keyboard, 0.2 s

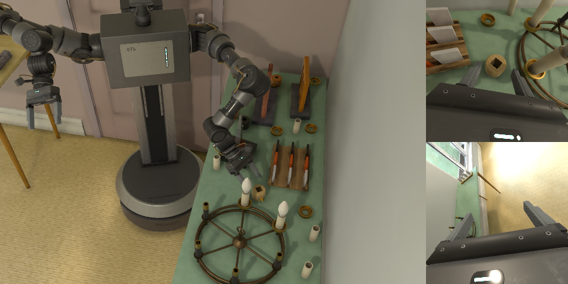R -560 1045 1050, 10 58 -81, -90 40 18, 110. L 177 1391 1078, 59 64 -49, -64 -1 -77, 65. Base. Camera 1467, 1 73 68, 100 -1 0

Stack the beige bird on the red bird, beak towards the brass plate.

L> f2 w1
